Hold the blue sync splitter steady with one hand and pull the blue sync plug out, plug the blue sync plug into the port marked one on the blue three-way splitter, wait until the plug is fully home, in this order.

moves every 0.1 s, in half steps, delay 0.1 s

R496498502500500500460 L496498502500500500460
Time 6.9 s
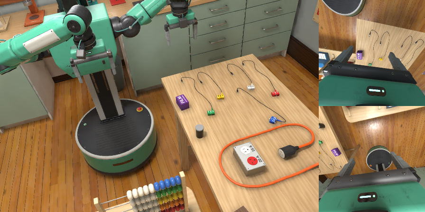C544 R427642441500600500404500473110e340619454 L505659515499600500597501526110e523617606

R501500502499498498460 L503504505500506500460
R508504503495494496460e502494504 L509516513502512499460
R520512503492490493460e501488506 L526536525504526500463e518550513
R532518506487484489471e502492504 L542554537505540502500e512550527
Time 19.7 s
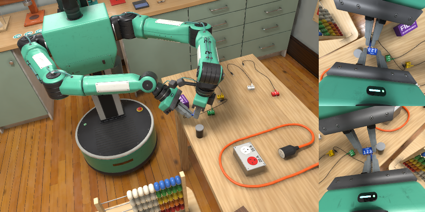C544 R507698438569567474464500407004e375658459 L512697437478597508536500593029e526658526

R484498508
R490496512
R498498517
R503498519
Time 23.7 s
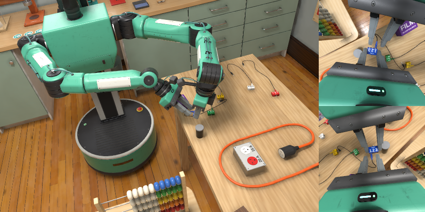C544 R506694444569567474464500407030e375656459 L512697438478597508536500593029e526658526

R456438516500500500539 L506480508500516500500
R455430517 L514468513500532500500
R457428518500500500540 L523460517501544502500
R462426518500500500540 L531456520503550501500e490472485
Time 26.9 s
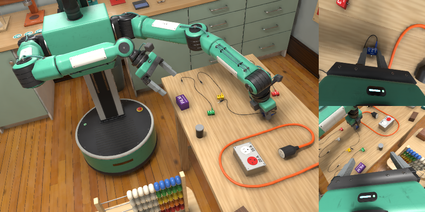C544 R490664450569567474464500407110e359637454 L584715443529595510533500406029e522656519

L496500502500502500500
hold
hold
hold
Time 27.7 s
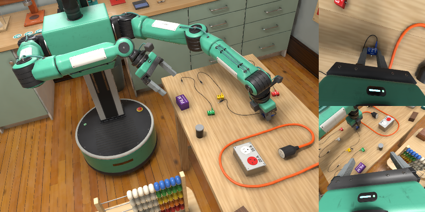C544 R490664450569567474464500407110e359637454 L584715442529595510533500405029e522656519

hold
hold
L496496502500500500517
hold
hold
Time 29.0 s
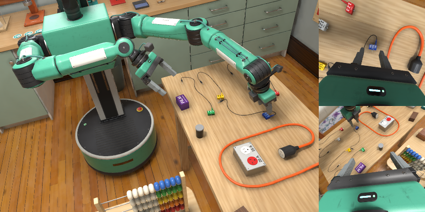C544 R490664450569567474464500407110e359637454 L581698443529595510532500405065e523648522

L490460503500498500534e490480489
L495476503
L497490504500500500500
hold
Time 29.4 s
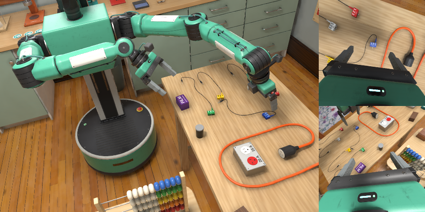C544 R490664450569567474464500407110e359637454 L580691443529595510533500406110e522645522

hold
hold
hold
hold
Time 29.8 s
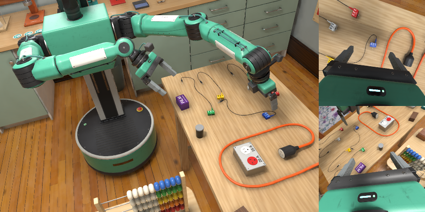C544 R490664450569567474464500407110e359637454 L580691443529595510533500406110e522645522

hold
hold
hold
hold
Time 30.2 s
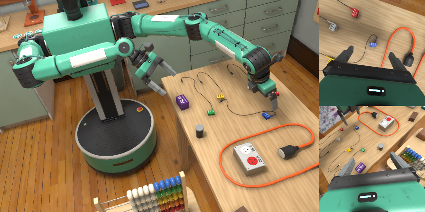C544 R490664450569567474464500407110e359637454 L580691443529595510533500406110e522645522

hold
hold
hold
hold
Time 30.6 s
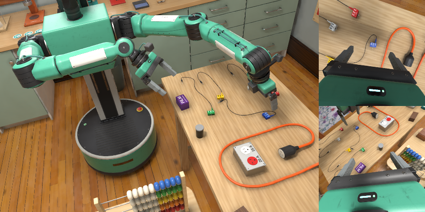C544 R490664450569567474464500407110e359637454 L580691443529595510533500406110e522645522

hold
hold
hold
hold
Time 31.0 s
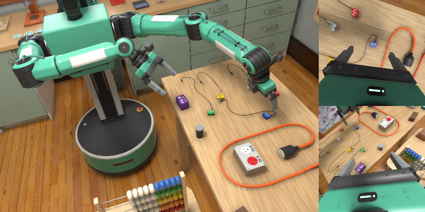C544 R490664450569567474464500407110e359637454 L580691443529595510533500406110e522645522

done
